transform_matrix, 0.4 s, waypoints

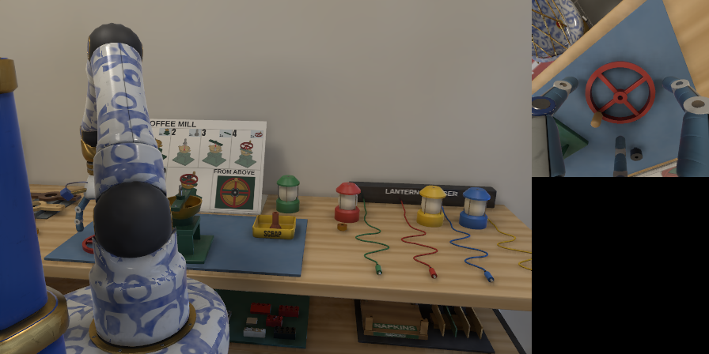R 358 420 51, 0 0 -100, 69 72 0, 130, tips 0 -73 147, 63 36 147, -63 37 147. Base. Camera -398 -445 503, 85 45 -28, 47 -88 0
matrix: -0.723 0.691 -0.005 0.358 0.691 0.723 0.001 0.420 0.004 -0.002 -1.000 0.051; gripper: 0.130; thumb: 0.000 -0.073 0.147; index: 0.063 0.036 0.147; middle: -0.063 0.037 0.147
base: 0.000 0.000 0.000

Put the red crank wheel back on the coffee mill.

matrix: -0.723 0.691 -0.005 0.358 0.691 0.723 0.001 0.420 0.004 -0.002 -1.000 0.024; gripper: 0.129; thumb: 0.000 -0.072 0.146; index: 0.062 0.036 0.146; middle: -0.062 0.036 0.147
